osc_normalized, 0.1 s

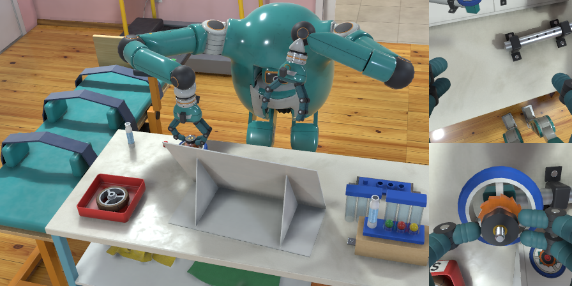R 504 -231 98, -1 0 -100, 11 99 -1, 35, tips 0 -27 129, 12 24 130, -12 26 131. L 456 55 203, 44 -21 -87, -42 -91 1, 108, tips 0 63 145, 12 -62 147, -12 -62 146. Base. Camera 1863 209 1128, -78 -21 -59, -20 98 -8

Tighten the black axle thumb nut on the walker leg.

[0.000, 0.000, 0.022, 0.000, 0.000, 0.041, 0.44, 0.000, 0.000, 0.000, 0.000, 0.007, 0.003, 0.000, 0.000, 0.000, 0.000, 0.000, 0.000, 0.000, 0.000, 0.000, -0.72, 0.000, 0.000, 0.000, 0.000, 0.000, 0.000, 0.000, 0.000, 0.000, 0.000, 0.000, 0.000]
